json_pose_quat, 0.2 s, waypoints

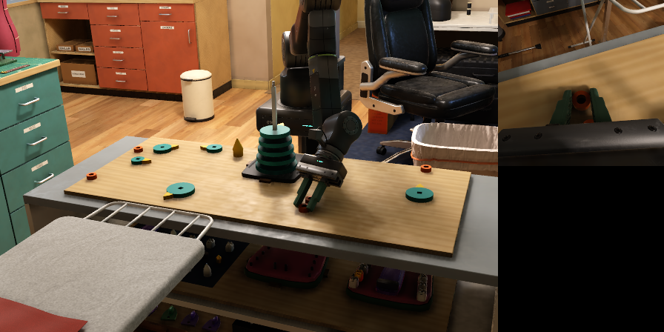R 709 228 29, 76 -21 -62, -26 -96 0, 26. Base. Camera 1922 642 662, -84 -38 -38, -40 92 -5
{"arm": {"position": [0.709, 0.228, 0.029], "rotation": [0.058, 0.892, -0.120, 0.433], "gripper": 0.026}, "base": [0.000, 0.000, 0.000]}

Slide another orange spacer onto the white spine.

{"arm": {"position": [0.708, 0.227, 0.044], "gripper": 0.000}}
